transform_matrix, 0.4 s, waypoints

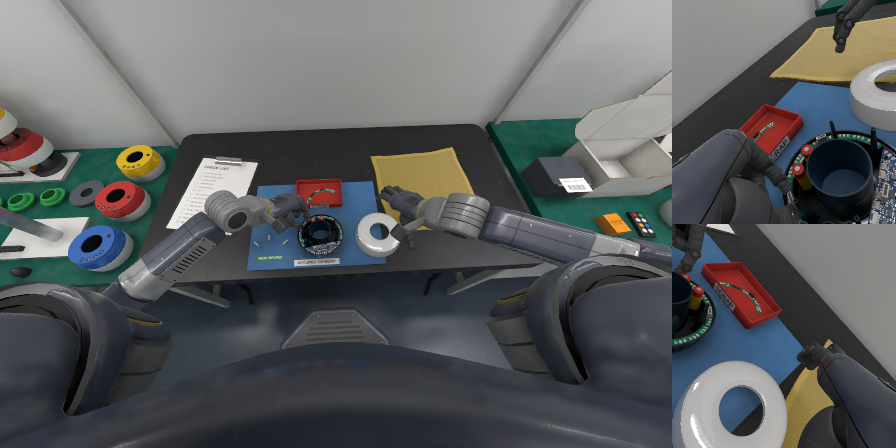R 381 -177 825, 0 1 -100, 94 34 0, 96, tips 15 -37 106, 21 130 107, 4 130 108, -13 131 104, -30 123 86. L 412 78 794, -9 -25 -96, -84 53 -6, 2, tips 16 -36 124, 16 -60 126, 7 -44 67, -10 -42 59, -21 -41 54. Base. Head -3 62. Camera 96 -3 1370, 47 -2 -88, -5 -100 0
right matrix: -0.343 0.939 -0.005 0.381 0.939 0.343 0.015 -0.177 0.015 0.001 -1.000 0.825; gripper: 0.096; thumb: 0.015 -0.037 0.106; index: 0.021 0.130 0.107; middle: 0.004 0.130 0.108; ring: -0.013 0.131 0.104; little: -0.030 0.123 0.086
left matrix: -0.532 -0.843 -0.087 0.412 -0.806 0.535 -0.253 0.078 0.260 -0.064 -0.963 0.794; gripper: 0.002; thumb: 0.016 -0.036 0.124; index: 0.016 -0.060 0.126; middle: 0.007 -0.044 0.067; ring: -0.010 -0.042 0.059; little: -0.021 -0.041 0.054
base: 0.000 0.000 0.000
head: -0.049 1.080

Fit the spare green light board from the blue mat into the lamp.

right matrix: -0.343 0.939 -0.005 0.381 0.939 0.343 0.015 -0.177 0.016 0.000 -1.000 0.825; thumb: 0.015 -0.036 0.106; middle: 0.004 0.131 0.107; little: -0.031 0.126 0.082
left matrix: -0.531 -0.842 -0.089 0.412 -0.806 0.535 -0.252 0.078 0.260 -0.062 -0.964 0.780; gripper: 0.000; thumb: 0.016 -0.041 0.123; index: 0.017 -0.052 0.124; middle: 0.007 -0.044 0.066; ring: -0.010 -0.042 0.058; little: -0.022 -0.041 0.053
head: -0.050 1.078
